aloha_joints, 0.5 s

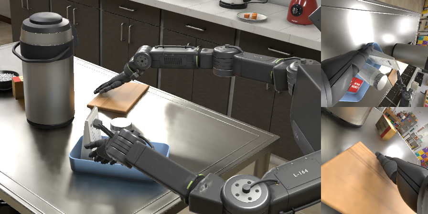R joints 76 59 -79 44 81 -48 7, 618 -588 4, 0 0 -100, 93 -36 0, 25, tips 47 87 62, 22 121 81, 4 129 86, -15 122 82, -34 103 72. L joints 76 26 -73 71 -61 45 -83, 630 -47 158, -9 -99 12, -48 15 86, 25, tips 47 -87 62, 22 -120 81, 3 -129 86, -15 -122 82, -34 -104 71. Torso joints 692. Camera 601 1145 786, -7 -90 -42, -100 6 5
[1.332, 0.450, -1.267, 1.244, -1.066, 0.789, -1.451, 0.31, 0.047, -0.087, 0.062, 0.022, -0.120, 0.081, 0.003, -0.129, 0.086, -0.015, -0.122, 0.082, -0.034, -0.104, 0.071, 1.327, 1.028, -1.371, 0.762, 1.419, -0.831, 0.124, 0.31, 0.047, 0.087, 0.062, 0.022, 0.121, 0.081, 0.004, 0.129, 0.086, -0.015, 0.122, 0.082, -0.034, 0.103, 0.072, 0.692]

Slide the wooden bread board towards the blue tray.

[1.332, 0.447, -1.267, 1.239, -1.065, 0.790, -1.454, 0.31, 0.047, -0.087, 0.062, 0.023, -0.120, 0.082, 0.003, -0.129, 0.086, -0.015, -0.121, 0.082, -0.034, -0.105, 0.070, 1.278, 1.071, -1.382, 0.879, 1.381, -0.790, 0.217, 0.30, 0.047, 0.087, 0.062, 0.022, 0.121, 0.080, 0.004, 0.129, 0.086, -0.015, 0.122, 0.082, -0.034, 0.103, 0.072, 0.692]
